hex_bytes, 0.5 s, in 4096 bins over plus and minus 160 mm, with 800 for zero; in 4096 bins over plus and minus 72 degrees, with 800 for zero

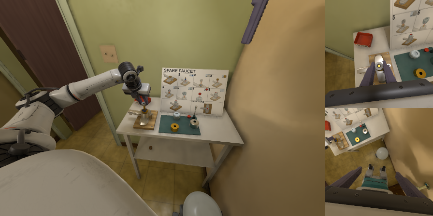R 185 9 152, 0 100 0, 79 0 -62, 128. L -113 369 550, 9 88 47, 98 0 -18, 29. Base. Head 38 37. Camera 514, 0 60 80, 100 0 0

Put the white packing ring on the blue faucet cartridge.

8008008008008008000007B080387F800800800DD6800800800800800
